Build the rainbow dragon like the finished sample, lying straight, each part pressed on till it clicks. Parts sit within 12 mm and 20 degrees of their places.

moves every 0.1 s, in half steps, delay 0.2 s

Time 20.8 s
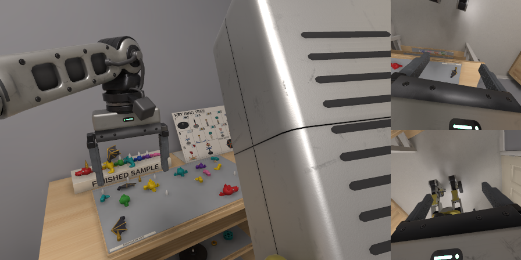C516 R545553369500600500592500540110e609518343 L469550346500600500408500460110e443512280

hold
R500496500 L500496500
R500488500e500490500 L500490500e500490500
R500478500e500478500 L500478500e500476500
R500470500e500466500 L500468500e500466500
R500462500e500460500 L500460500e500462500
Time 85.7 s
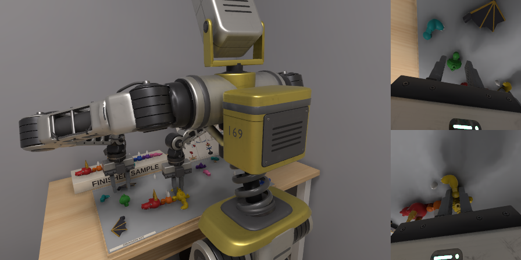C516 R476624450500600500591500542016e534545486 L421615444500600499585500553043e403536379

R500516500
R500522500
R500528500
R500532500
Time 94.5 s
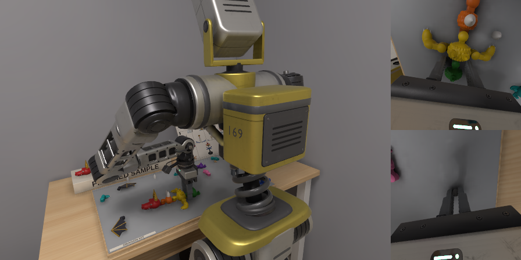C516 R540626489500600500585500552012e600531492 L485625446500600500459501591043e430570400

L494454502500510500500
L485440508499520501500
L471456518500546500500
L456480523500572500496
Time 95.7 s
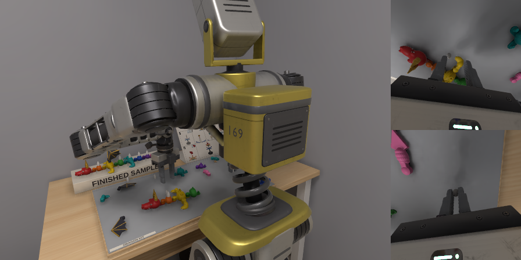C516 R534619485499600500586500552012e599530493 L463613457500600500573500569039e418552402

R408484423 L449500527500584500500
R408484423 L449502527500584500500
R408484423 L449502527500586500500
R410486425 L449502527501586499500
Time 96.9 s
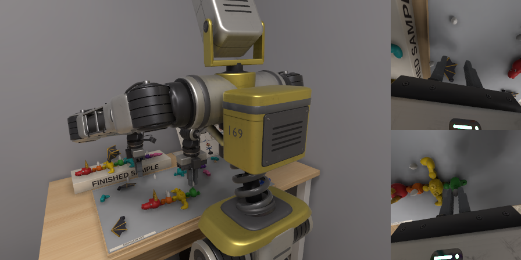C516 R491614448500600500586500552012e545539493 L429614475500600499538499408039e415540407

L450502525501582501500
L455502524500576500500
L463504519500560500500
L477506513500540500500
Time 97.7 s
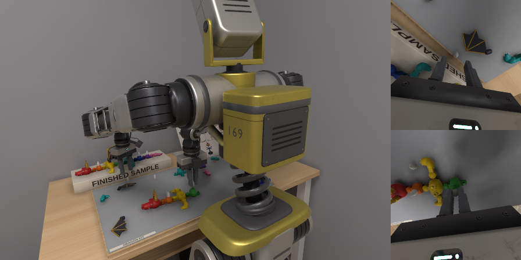C516 R491614448500600500585500552012e545539493 L413615483501600499453500412039e422540415

R499502501
R497508500
R496514498
R499514499
R500512500
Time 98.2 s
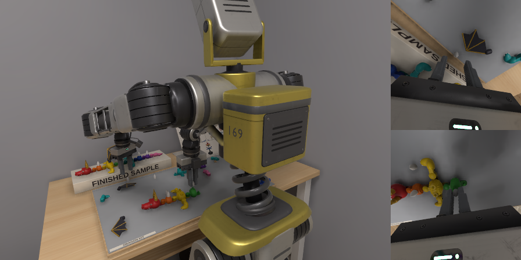C516 R491615448500600500586500552012e545540492 L413615483500600500453500412039e422540415

R500512500
R499512499
R499514499
R500520500499500499500
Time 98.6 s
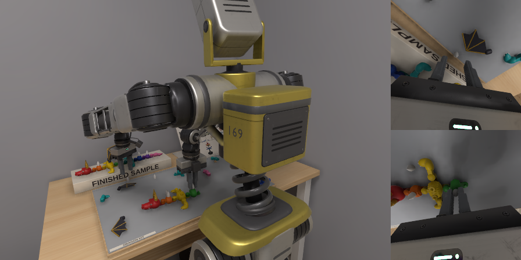C516 R491618448500600500586500552012e544541492 L413615483500600500453500412039e422540415

R500526500 L499502501500502500500
R500530500
L499502501500500500500
R500528500
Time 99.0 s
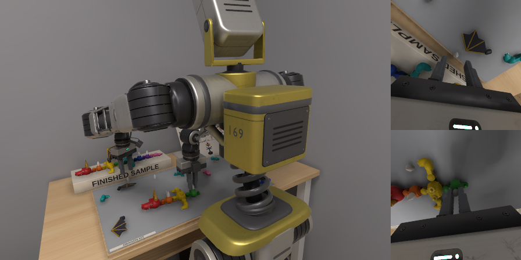C516 R491618448500600500585500552012e544542492 L413615483500600500452500412039e422540415

R500516500
R500504500
R500496500
R500490500 L500498500
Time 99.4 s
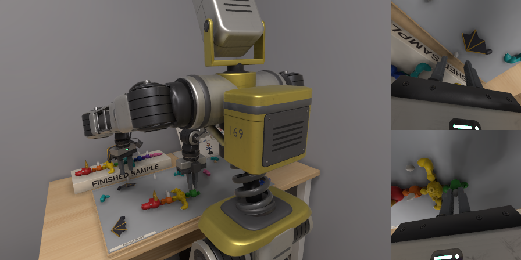C516 R491619448500600500585500552012e544542492 L413615483500600500452500412039e422540415

R500488500
hold
hold
hold
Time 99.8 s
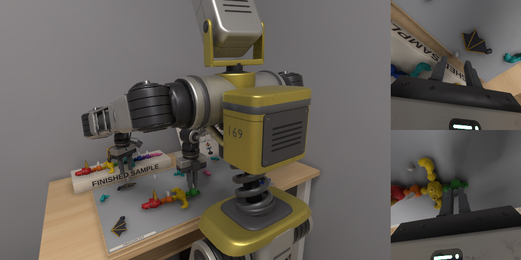C516 R491617448501600500585500552012e544541492 L413615483500600500452500412039e422540415

R499506499
R499510499
R500508500
R501504501500500500527
hold
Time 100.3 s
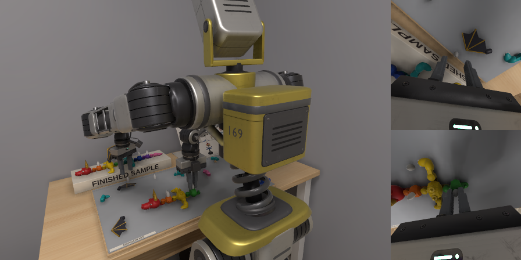C516 R491618448500600499585500552012e544541492 L413615483500600500452500412039e422540415

hold
hold
R500498500
R500488500
R499476501500502500500
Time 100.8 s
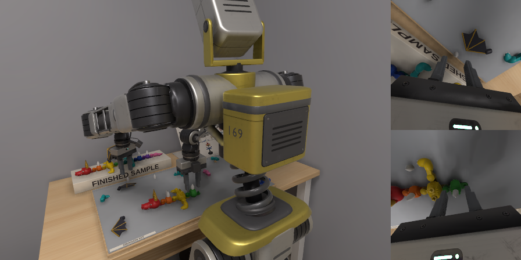C516 R491619448500600499585500552039e544542492 L413615483500600500452500412039e422540415

R495464510500516500500
R492460521500536500500e508478509
R488476535500558500500e512486508
R484494546500576500504
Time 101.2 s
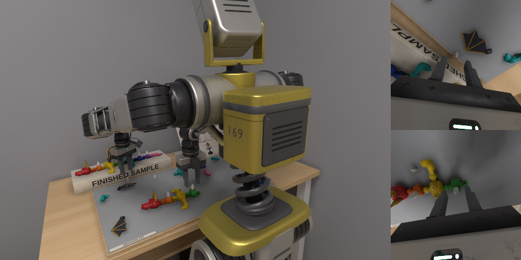C516 R490614449500600500588500547039e545539493 L413615483500600500452500412039e422540415

R483502550500584500500
R483504550500586500500
R483504550500586500500
R483504550500586500500
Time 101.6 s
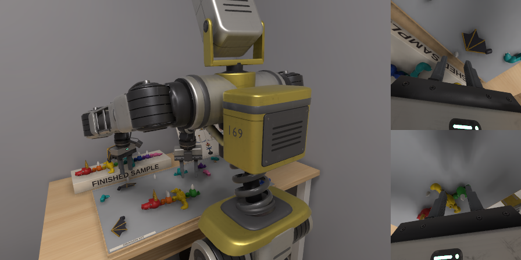C516 R487610458500600499600500496043e548538494 L413615483500600500452500412039e422540415

R483504550500586500500
R481504551501586499500
R481506551501586499500
R483506550500586500500
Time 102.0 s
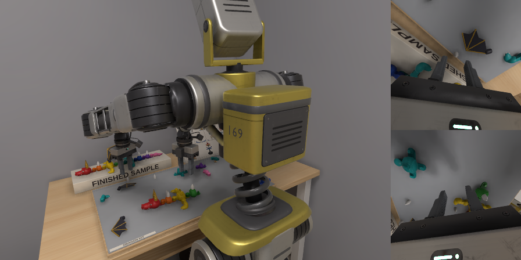C516 R483611470500600499576499435043e550541494 L413615483500600500452500412039e422540415

R483504550500586500500
R483504550500586500500
R481506548501584501500
R483506550503584500500
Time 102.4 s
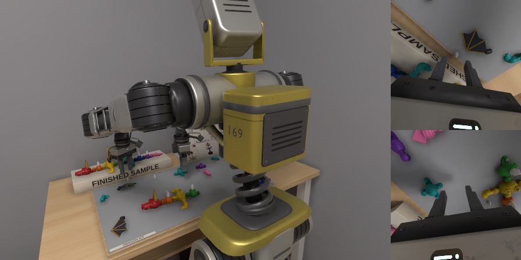C516 R479612481501600499519499402043e549543493 L413615483500600500452500412039e422540415

R481504551501586499500
R481504551500586500500
R484506549500584500500
R485506543500578500500
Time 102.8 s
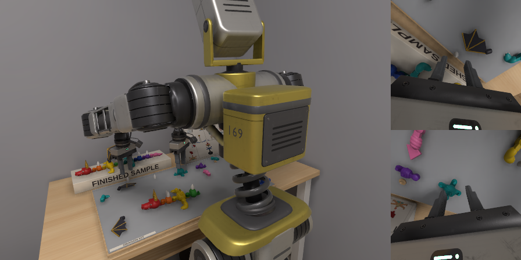C516 R475614492501600499455500411043e546545491 L413615483500600500452500412039e422540415

R488506535501558501500
R492506521501536501500
R496506511501518499500
hold
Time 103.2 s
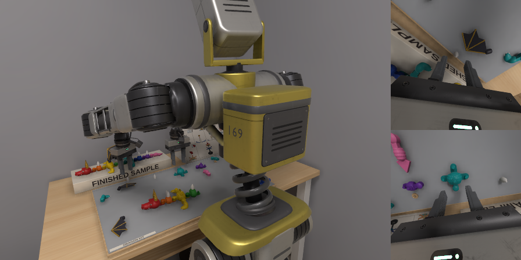C516 R472615501500600499414500449043e542546489 L413615483500600500452500412039e422540415

hold
hold
R500510500501500501500
R501522499
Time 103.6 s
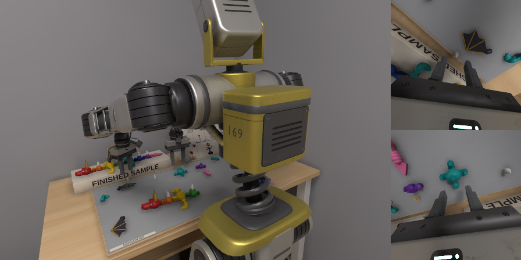C516 R471616503501600500410500456043e540546488 L413615483500600500452500412039e422540415

R501532499
R500536497
R500530500
R500518500
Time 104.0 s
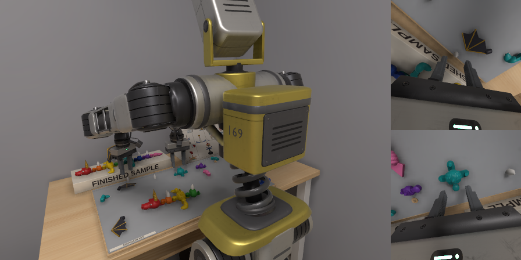C516 R472620503500600500410500456043e540548487 L413615483500600500452500412039e422540415

R499512499
R500508500500500500460
R500502500500500500460
R500500500500500500473
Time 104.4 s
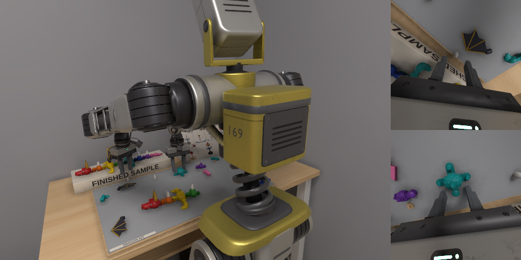C516 R472625502500600500410500456043e539550486 L413615483500600500452500412039e422540415

hold
R500496500
R502482496500498500500
R506466489500490500500
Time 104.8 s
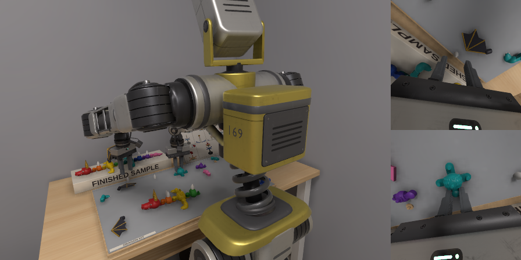C516 R472625502500600500410500456016e539551486 L413615483500600500452500412039e422540415

R521458457499462501500
R537458424500434500500
R545464406500420500500
R547470399499414499500
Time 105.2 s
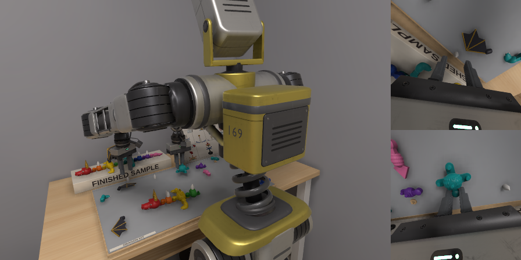C516 R475618496499600500421499439016e544548489 L413615483500600500452500412039e422540415

R549474398499412499500
R549476398499412499500
R549482398499412499500
R547492399499414499500e498488504
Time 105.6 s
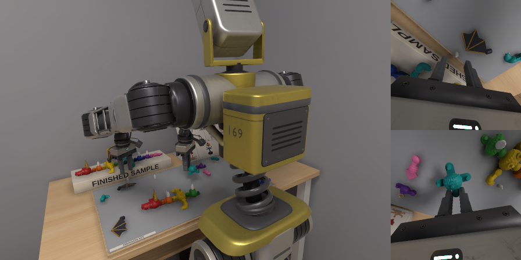C516 R485611474499600500475500403016e554545493 L413615483500600500452500412039e422540415

R542512415500426500500
R532532434500442500500
R518544460499466499500
R505546485
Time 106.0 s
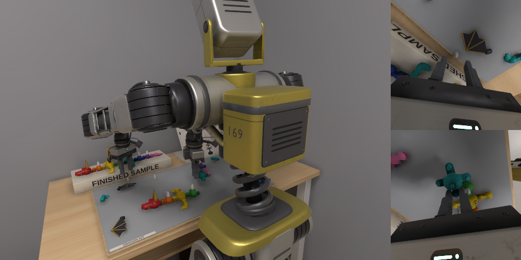C516 R495611454499600500533500406016e555543494 L413615483500600500452500412039e422540415

R500538497
R499524501
R500512500
hold
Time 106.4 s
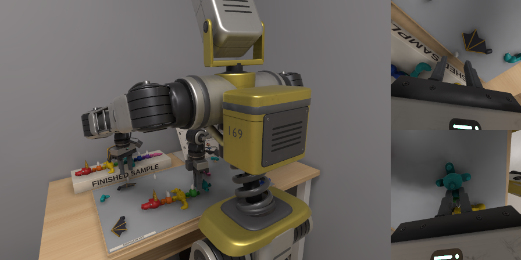C516 R496620451500600500542500409016e553548492 L413615483500600500452500412039e422540415

hold
hold
R500504500
R499508499500498500500
R499512499
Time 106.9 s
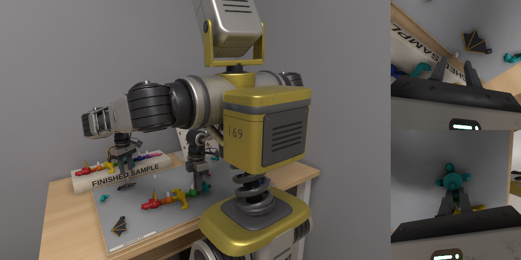C516 R496621451500600500542500409016e553549492 L413615483500600500452500412039e422540415

R500514500
R500512500
R500508500
R500508500
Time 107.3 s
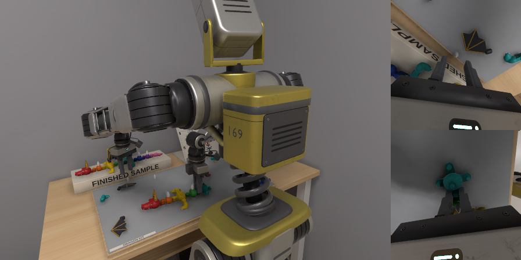C516 R496624451500600500543500410016e553550491 L413615483500600500452500412039e422540415

R500512500
R500514500
R500520500
R500526500
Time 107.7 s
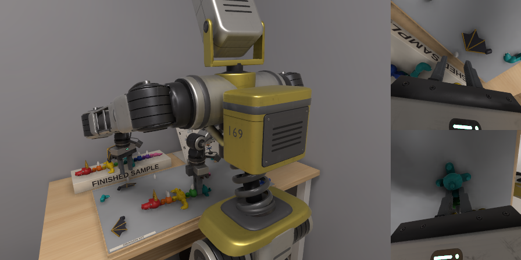C516 R496625451500600500543500410016e553551491 L413615483500600500452500412039e422540415

R500530500
hold
hold
R501516501
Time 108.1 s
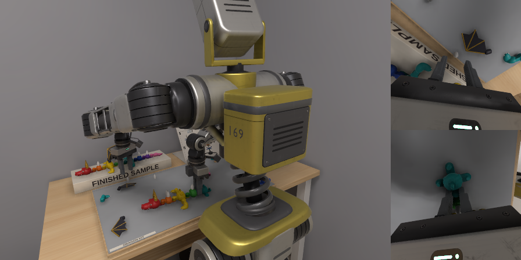C516 R496625451500600500543500410016e553551491 L413615483500600500452500412039e422540415

R501506501
R501496501
R500490500
R500488500
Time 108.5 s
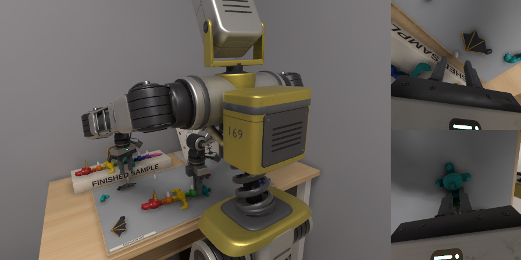C516 R496625451500600500543500410016e553551491 L413615483500600500452500412039e422541415

hold
hold
hold
R500506500 L501512499500500500486
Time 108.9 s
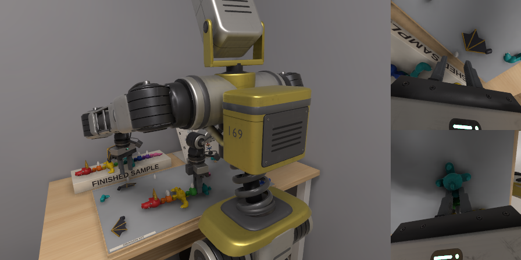C516 R496624451500600500543500410016e553550491 L413615483500600500452500412039e422540415

R500512500 L503524497
R499510499 L501536499
L500540500
L500534500
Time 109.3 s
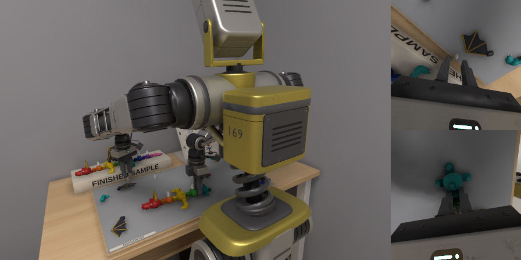C516 R496625451500600500543500410016e553551491 L413619483500600500452500412025e422542415

R500502500500500500500 L500522500
L500512500
R500502500500500500527 L500508500500500500475
hold
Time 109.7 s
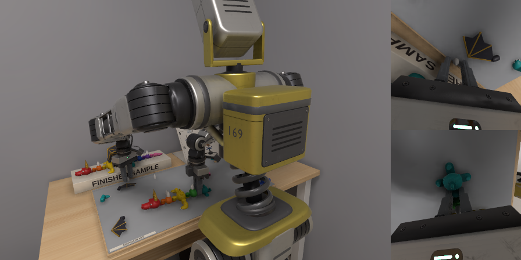C516 R496625451500600500543500410016e553551491 L413625483500600500452500412025e425545416

L500502500
hold
R500498500
R500490500
R500478500
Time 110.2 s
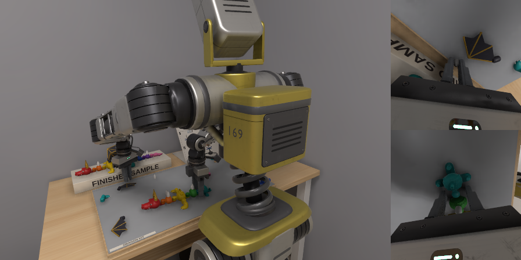C516 R496625451500600500543500410043e553551491 L413626483500600500452500412012e426546417

R500458500
R501442504 L500500500
R505442527500508500500 L500484500
R512454553500516500500 L503466500
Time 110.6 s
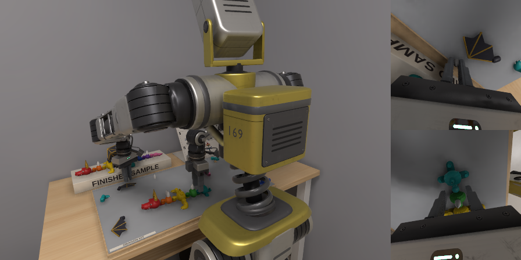C516 R496618451499600500543500410043e553549492 L413626483500600500452500412012e426546417

R519476579500522500500 L514444495
R524498599499526499500 L533434489
R524506609499530499500 L567454479
R524508609500530500500 L597480468
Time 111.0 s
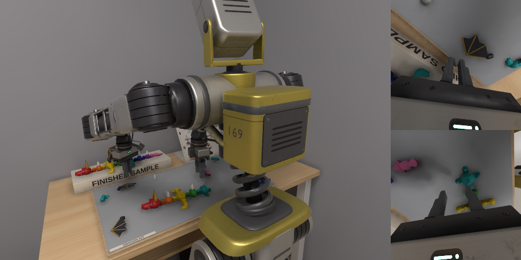C516 R499610464499600500531500405043e561542496 L416616482500600500452500412012e422542414

R524508609503530500500 L611492463
R524508609501530499500 L613494462
R524506609500530500500e525486502 L614494463
R524506609501528501500 L614496463
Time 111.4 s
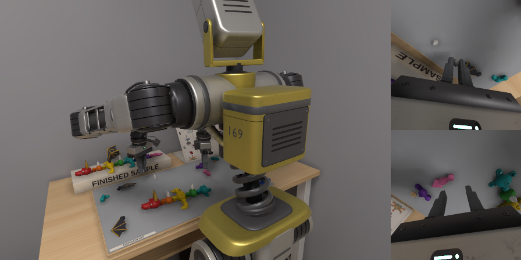C516 R505612489500600500508500400043e573540497 L437611475500600500452500412012e416538409

R526508608500528500500 L613496462
R525508606500530500500 L613494462
R523508605501530499500 L613494464
R522506601501528499500 L613494464500500500500
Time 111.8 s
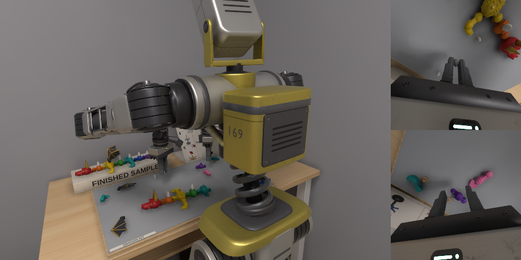C516 R510614513500600499485499401043e578538497 L462610467500600500452500412012e418540411

R520506583501522501500 L613494462
R515504562501516501500 L610498461
R508502533501510499500 L601510467
R501500510 L584524474
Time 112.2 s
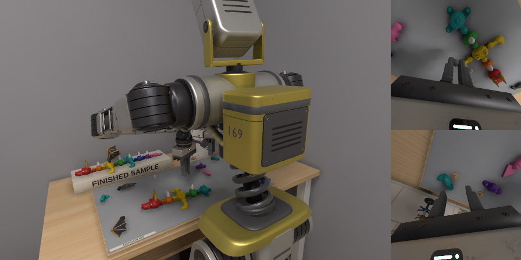C516 R515615533499600499466499406043e574539497 L487609458500600500452500412012e426542418

L551528485
L519524494
L503514497
hold
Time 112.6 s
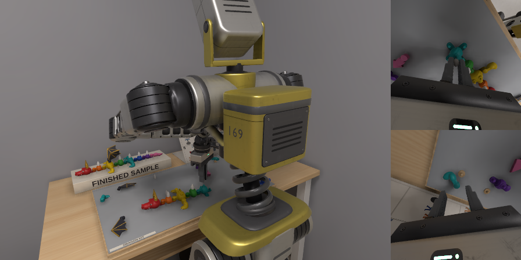C516 R515615536500600500464500407043e573539497 L502614454500600500452500412012e437547425

hold
L499506501
L500514503
L501516501
L500512500
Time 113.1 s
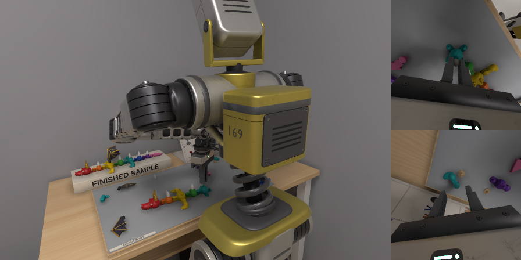C516 R515615536500600500464500407043e573539497 L502615454500600500452500412012e437548424

L500512500
L500512500
L500516500
L500522500
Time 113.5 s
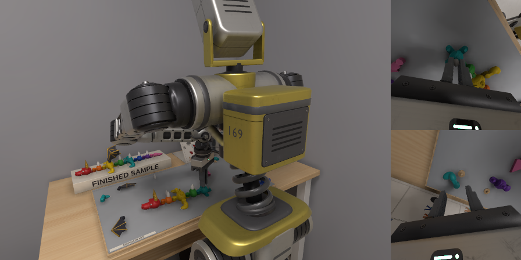C516 R515615536500600500464500407043e573539497 L502618454500600500452500412012e438550424

L499526501
L499530501
L499532501
L497530500
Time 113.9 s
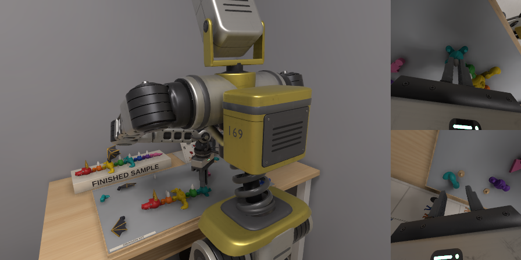C516 R515615535500600500464500407043e573539497 L502618454500600500452500412012e438550424

L497518500
L497506500
L499496501
L499490501
